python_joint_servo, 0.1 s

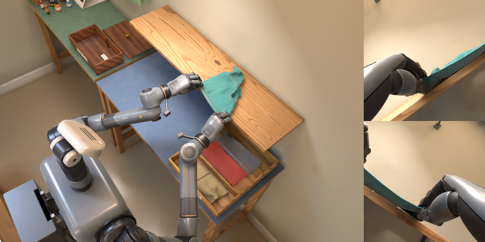R joints 31 19 -43 101 -55 -46 79, 648 27 1223, 90 15 -41, 41 7 91, 0, tips 17 39 124, 24 51 125, 6 51 126, -13 48 121. L joints 12 39 -16 119 -12 -37 50, 649 221 1212, 80 -8 -60, -59 6 -80, 0, tips 17 -61 118, 26 -70 124, 6 -70 124, -14 -66 121. Torso joints 759. Base. Camera 42 -456 2259, 36 44 -82, 82 -57 5
right.servo_j([0.540, 0.331, -0.758, 1.760, -0.962, -0.799, 1.376])
right.gripper.move(0.000)
right.move_thumb(0.017, 0.039, 0.124)
right.move_index(0.024, 0.051, 0.125)
right.move_middle(0.006, 0.051, 0.126)
right.move_ring(-0.013, 0.048, 0.121)
left.servo_j([0.209, 0.674, -0.280, 2.085, -0.212, -0.653, 0.879])
left.gripper.move(0.000)
left.move_thumb(0.017, -0.061, 0.118)
left.move_index(0.026, -0.070, 0.124)
left.move_middle(0.006, -0.070, 0.124)
left.move_ring(-0.014, -0.066, 0.121)
torso.move(0.759)
base.move(0.000, 0.000, 0.000)

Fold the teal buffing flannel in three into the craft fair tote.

right.servo_j([0.538, 0.332, -0.759, 1.761, -0.964, -0.799, 1.377])
right.move_thumb(0.022, 0.074, 0.107)
right.move_index(0.022, 0.030, 0.115)
right.move_middle(0.006, 0.039, 0.119)
right.move_ring(-0.013, 0.047, 0.121)
left.move_thumb(0.021, -0.076, 0.109)
left.move_index(0.025, -0.053, 0.119)
left.move_middle(0.006, -0.063, 0.121)
